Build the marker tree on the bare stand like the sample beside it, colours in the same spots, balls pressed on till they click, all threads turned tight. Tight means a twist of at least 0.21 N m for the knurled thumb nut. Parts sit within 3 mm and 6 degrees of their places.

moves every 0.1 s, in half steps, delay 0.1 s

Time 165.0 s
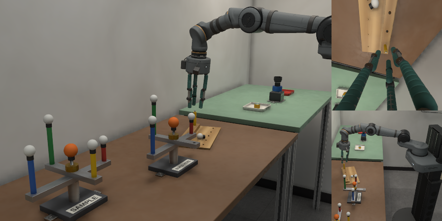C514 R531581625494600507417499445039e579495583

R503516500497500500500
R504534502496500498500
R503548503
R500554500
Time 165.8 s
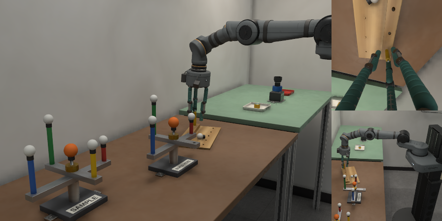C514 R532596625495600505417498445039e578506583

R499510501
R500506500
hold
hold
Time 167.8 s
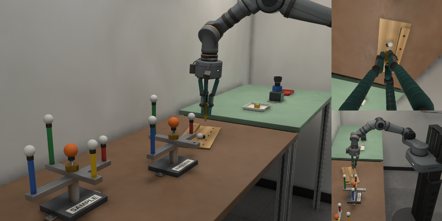C514 R538580587496600504417499445011e589479566

R495476394e497478443
R490478395497500497500
R489480396496500498500
R485480397
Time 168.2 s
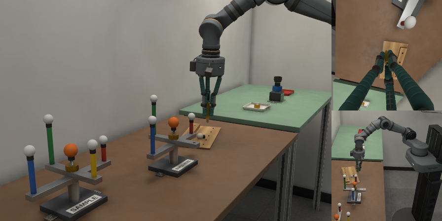C514 R536575564497600503416499445011e589472554

R480480399497500497500
R476482397
R473484397
R470488400499498499500e478506447
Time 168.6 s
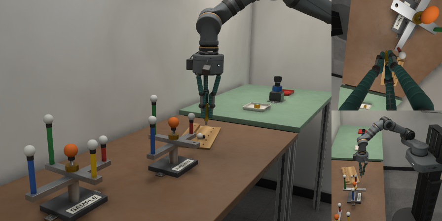C514 R531571538498600502416500445011e584469538

R467492405
R464496408499500499500
R464500422497500500500
R467508438
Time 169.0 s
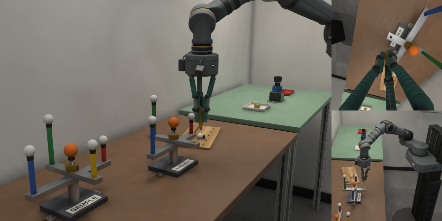C514 R524569520500600501417500445011e579471530

R476516462
R485520478
R493518493
R499512499
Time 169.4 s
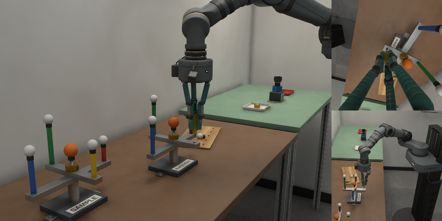C514 R520573513500600500417500445011e573475524

R500508500
hold
R500502500
hold
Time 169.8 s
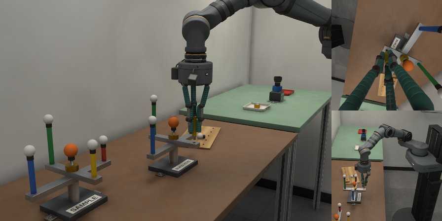C514 R520575513499600500417499445011e573476524

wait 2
R500502500
R500506497503500503500
R499508496
R499510499
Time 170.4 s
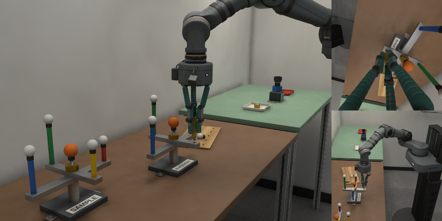C514 R520575513499600501417499445011e573476524

R500512500
R500512500
R500510500
R500510500
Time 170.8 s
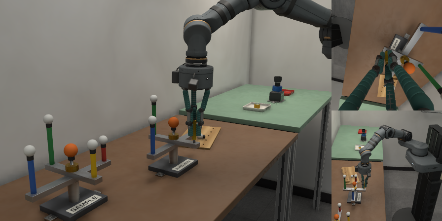C514 R520578512498600501417499445011e573477523

R500510500
R500510500
R500508500
hold
